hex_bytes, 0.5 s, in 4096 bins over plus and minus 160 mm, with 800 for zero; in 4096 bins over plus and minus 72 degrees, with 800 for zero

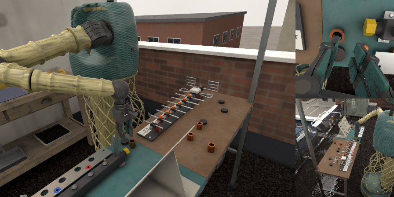R -137 530 714, 1 100 1, -79 1 -62, 28. Base. Camera 616, -2 44 90, 100 5 0

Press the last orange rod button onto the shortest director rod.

7F8A758DE7FE7FE839BEE800800800
